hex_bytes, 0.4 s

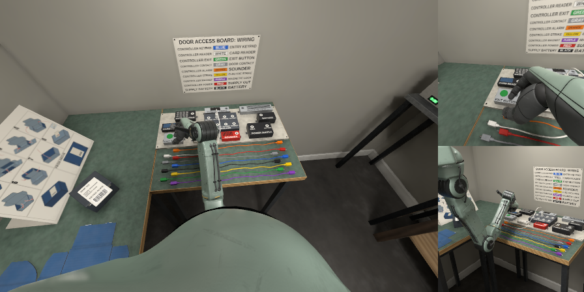R -203 603 501, -61 79 -3, -1 3 100, 11, tips 19 35 149, 21 78 150, 8 52 89, -13 48 80. Base. Head 14 53. Camera 1568, 0 80 60, 100 0 0

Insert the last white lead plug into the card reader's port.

77070AB037E97F1805E65800800800800800800800800800800800800800800800800800
